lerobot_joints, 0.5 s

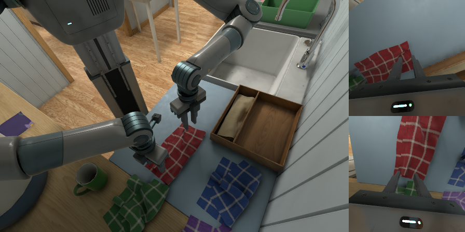R joints 70 23 -102 99 -112 74 -31, 533 -62 46, 0 0 -100, 92 39 0, 49. L joints 54 36 -83 116 57 -89 82, 467 144 59, 0 0 -100, -7 100 0, 32. Torso joints 881. Base. Camera 802 -78 669, -54 25 -81, 55 83 -11
{"right_j1.pos": 70.2, "right_j2.pos": 22.7, "right_j3.pos": -102.4, "right_j4.pos": 99.1, "right_j5.pos": -112.2, "right_j6.pos": 73.7, "right_j7.pos": -31.3, "right_grip.pos": 38, "left_j1.pos": 53.9, "left_j2.pos": 36.3, "left_j3.pos": -83.4, "left_j4.pos": 115.8, "left_j5.pos": 57.2, "left_j6.pos": -88.7, "left_j7.pos": 82.4, "left_grip.pos": 25, "t1.pos": 880.8, "forward.pos": 0.0, "left.pos": 0.0, "turn_left.pos": 0.0}

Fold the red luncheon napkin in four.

{"right_j1.pos": 70.2, "right_j2.pos": 22.7, "right_j3.pos": -102.4, "right_j4.pos": 99.1, "right_j5.pos": -112.2, "right_j6.pos": 73.7, "right_j7.pos": -31.3, "right_grip.pos": 38, "left_j1.pos": 50.4, "left_j2.pos": 35.8, "left_j3.pos": -79.8, "left_j4.pos": 113.2, "left_j5.pos": 55.4, "left_j6.pos": -89.4, "left_j7.pos": 97.1, "left_grip.pos": 25, "t1.pos": 880.8, "forward.pos": 0.0, "left.pos": 0.0, "turn_left.pos": 0.0}
